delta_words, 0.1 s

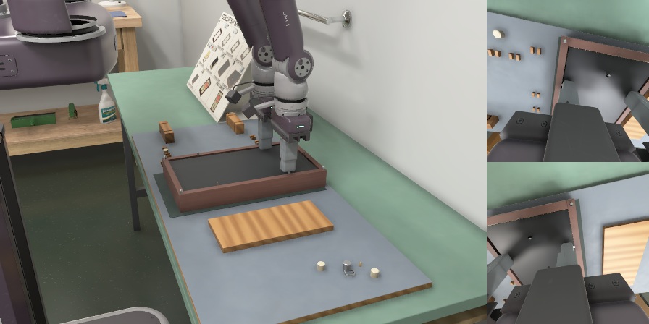R 98 455 924, 0 100 0, 33 0 -94, 0. L 53 457 1047, 0 100 0, 33 0 -94, 0. Base. Camera 524, 0 44 90, 100 0 0

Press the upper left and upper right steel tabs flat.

R left 1 down 6 tipaway 1 L down 5 near 1 tipaway 0 B500500500
